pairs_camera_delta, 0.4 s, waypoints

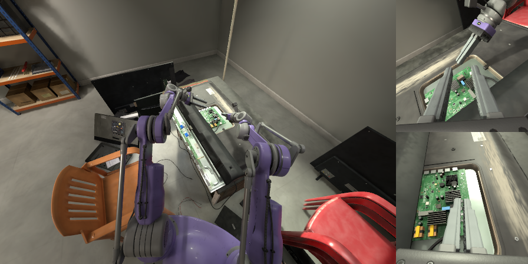R 190 -133 1013, -33 -25 91, 94 -16 30, 4. L 48 -184 914, 89 25 37, -5 88 -48, 32. Camera 846, 0 -60 -80

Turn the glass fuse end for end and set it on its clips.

R: position x=-3 y=+29 z=+41 rotation rx=-0.6 ry=+2.2 rz=-12.4 grip=-4 | L: position x=-34 y=-3 z=-21 rotation rx=-0.1 ry=+0.1 rz=+0.1
